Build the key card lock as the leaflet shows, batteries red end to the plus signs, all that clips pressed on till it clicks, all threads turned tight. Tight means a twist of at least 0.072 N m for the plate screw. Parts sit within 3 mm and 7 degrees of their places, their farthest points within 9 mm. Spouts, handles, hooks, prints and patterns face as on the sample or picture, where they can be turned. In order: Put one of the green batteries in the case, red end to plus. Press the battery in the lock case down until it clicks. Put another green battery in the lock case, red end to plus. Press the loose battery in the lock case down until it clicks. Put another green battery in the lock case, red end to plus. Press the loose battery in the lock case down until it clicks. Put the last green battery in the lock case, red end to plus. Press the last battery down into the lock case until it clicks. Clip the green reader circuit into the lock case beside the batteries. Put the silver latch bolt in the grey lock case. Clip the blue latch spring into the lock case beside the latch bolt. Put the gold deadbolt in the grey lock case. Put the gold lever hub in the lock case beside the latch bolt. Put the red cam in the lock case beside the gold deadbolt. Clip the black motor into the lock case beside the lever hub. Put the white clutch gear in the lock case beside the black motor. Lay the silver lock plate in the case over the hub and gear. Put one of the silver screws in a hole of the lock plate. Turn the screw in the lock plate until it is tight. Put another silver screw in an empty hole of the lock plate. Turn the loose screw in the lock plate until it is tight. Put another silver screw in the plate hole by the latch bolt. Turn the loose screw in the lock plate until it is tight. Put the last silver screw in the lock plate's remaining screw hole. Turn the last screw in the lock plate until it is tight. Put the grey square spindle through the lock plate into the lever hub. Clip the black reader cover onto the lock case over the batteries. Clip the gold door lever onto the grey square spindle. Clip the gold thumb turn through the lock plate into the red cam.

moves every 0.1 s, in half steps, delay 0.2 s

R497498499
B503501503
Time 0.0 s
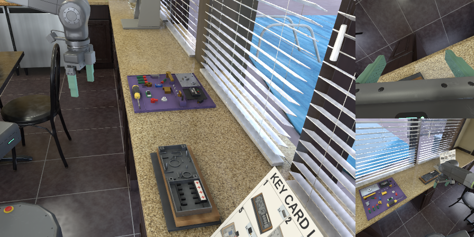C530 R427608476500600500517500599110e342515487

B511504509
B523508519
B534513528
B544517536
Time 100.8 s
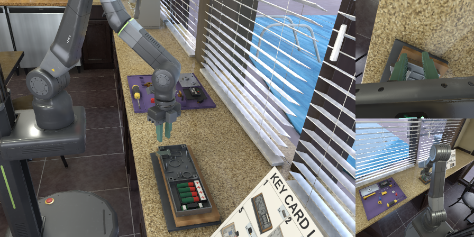C530 R493652475500600500573500569026e436527503

R490498614500476500500
R491500616500476500500
R493498615503476501500
R492498613503476501500
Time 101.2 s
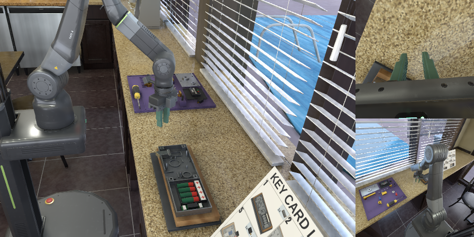C530 R492652499500600499559500581026e433524515

R492500613500476500500
R492500613500476500500
R492498613502476499500
R492498613502476499500
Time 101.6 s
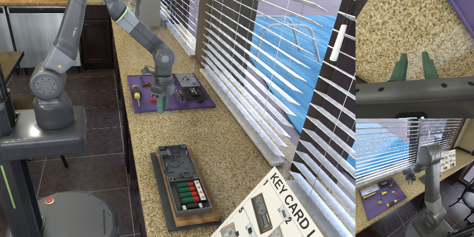C530 R490652527500600499541501591026e429523529

R492500613503476501500
R494500612503476501500
R494498612500476500500
R492498613500476500500
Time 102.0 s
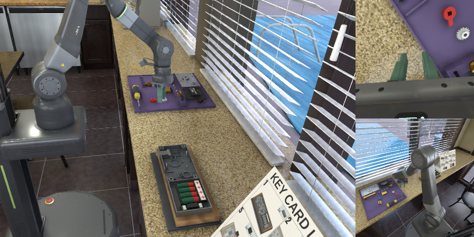C530 R488652552500600500524500597026e428524539

R491500611502476499500
R493498610503476501500
R493498610503476501500
R493500610502476499500
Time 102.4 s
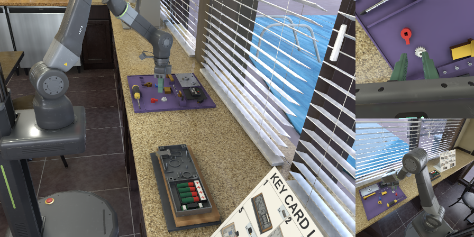C530 R487652576500600500506500600026e427527551

R493500606500478500500
R494502594500480500500
R496506582502482499500
R496510565503484501500
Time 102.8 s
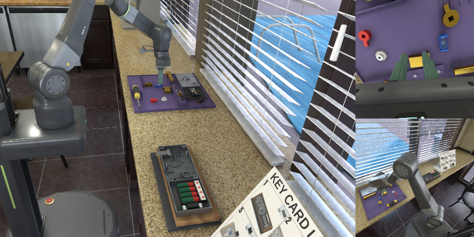C530 R486652597500600499491501600026e427531560

R495514550503488501500
R496518527502492499500
R498516508
R498510501
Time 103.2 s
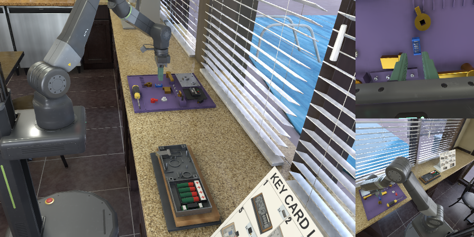C530 R485655610500600500481500598026e427536568

R499502498500500500500
hold
hold
hold
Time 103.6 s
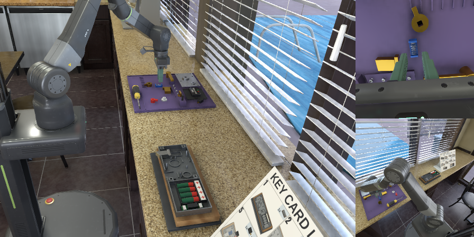C530 R485657611500600500480500598026e428538570

hold
R500498496
R499498494
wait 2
R499508498
R499518498500498500500
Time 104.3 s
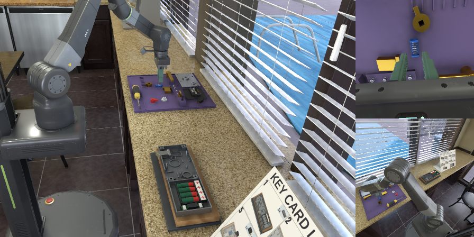C530 R485657611500600500480500598026e428538570

R499524498
R499524498
R499520498
R498514496
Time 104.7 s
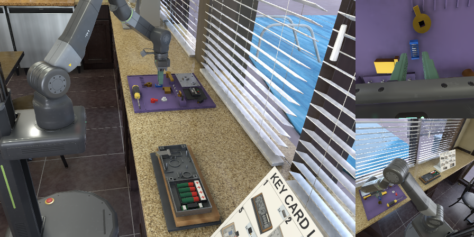C530 R485661611500600500479500598026e429539571

R498506496
hold
hold
R499498498500500500474
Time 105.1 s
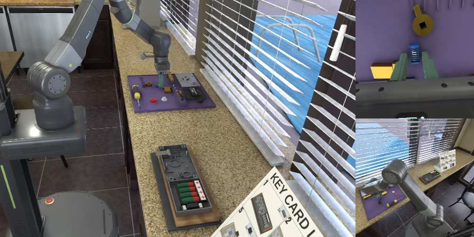C530 R485664611500600500479500598026e431541572

hold
hold
hold
hold
hold
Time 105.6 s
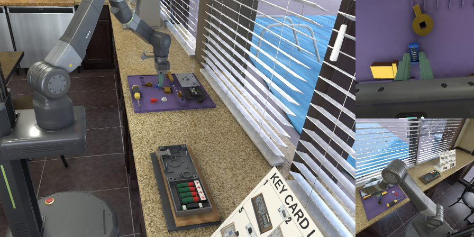C530 R485664611500600500479500598015e431541572

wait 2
R499482498
R498464496
R498452492
R501448481
R505448454
R508454426
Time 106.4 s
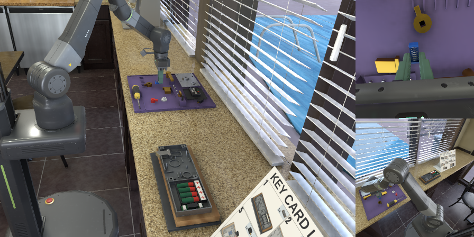C530 R485657610500600500479500598015e428536568

R510468404
R512484394
R514494390
R514498390
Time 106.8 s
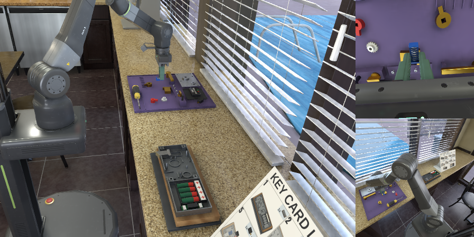C530 R487649593500600500479500598015e426529556

R512498391
R512498391
R512498391
R512498391
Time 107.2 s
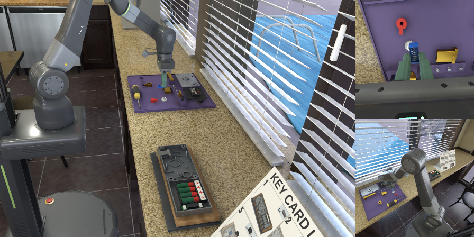C530 R491648573500600500479500598015e427527548

R512498391
R512500391
R512500391
R512498391500498500500
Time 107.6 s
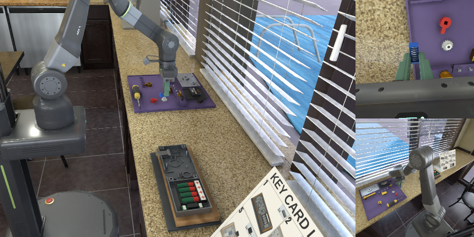C530 R494648547500600500479500598015e430524535

R511498392
R511498392
R513498393
R513498393
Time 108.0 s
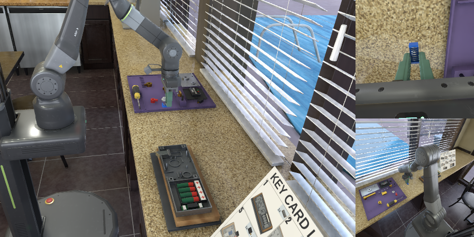C530 R497648526500600501478499598015e432524528

R513500393
R512500391
R513498393
R512498394
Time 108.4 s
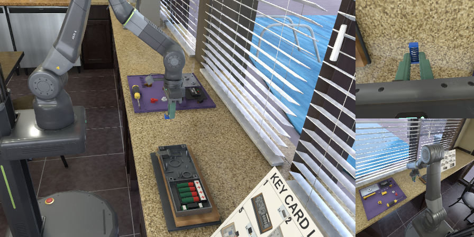C530 R500648503500600501478499598015e435526518

R511500397
R511500401
R509500411
R509502423
